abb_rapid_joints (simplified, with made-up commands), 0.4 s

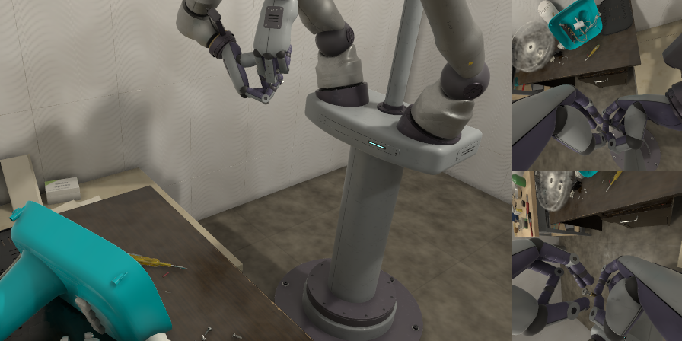R joints -14 45 74 39 76 34, 461 38 1000, -68 73 -4, 40 33 -85, 0, tips 17 42 113, 24 57 115, 6 32 79, -11 28 71. L joints -33 40 68 -20 86 66, 493 38 1033, -53 -24 -82, -70 -43 57, 17, tips 17 -35 137, 24 -68 138, 6 -68 137, -11 -30 88. Camera 1171 747 1340, -58 -65 -49, -76 65 5
T_ROB_R: MoveAbsJ [-13.7,45.3,73.5,38.6,76.3,33.7], v10, fine, tool0;
T_ROB_R: g_MoveTo 0.0;
T_ROB_R: Set_thumb [17.1,41.8,112.9];
T_ROB_R: Set_index [23.6,57.0,114.5];
T_ROB_R: Set_middle [5.5,32.3,78.9];
T_ROB_R: Set_ring [-11.0,28.2,70.9];
T_ROB_L: MoveAbsJ [-32.9,40.4,67.8,-20.1,85.6,66.0], v10, fine, tool0;
T_ROB_L: g_MoveTo 16.5;
T_ROB_L: Set_thumb [16.8,-35.1,136.5];
T_ROB_L: Set_index [24.0,-68.3,137.9];
T_ROB_L: Set_middle [5.5,-68.0,137.4];
T_ROB_L: Set_ring [-10.9,-30.4,87.8];

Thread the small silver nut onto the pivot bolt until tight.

T_ROB_R: Set_thumb [18.1,45.0,109.8];
T_ROB_R: Set_index [23.6,54.1,113.4];
T_ROB_R: Set_middle [5.5,32.3,79.2];
T_ROB_R: Set_ring [-11.0,28.5,70.8];
T_ROB_L: MoveAbsJ [-33.1,40.8,67.2,-20.3,86.5,66.2], v10, fine, tool0;
T_ROB_L: g_MoveTo 13.8;
T_ROB_L: Set_thumb [16.8,-37.1,136.5];
T_ROB_L: Set_index [24.0,-65.3,137.9];
T_ROB_L: Set_middle [5.5,-66.0,137.4];
T_ROB_L: Set_ring [-10.9,-30.4,88.0];
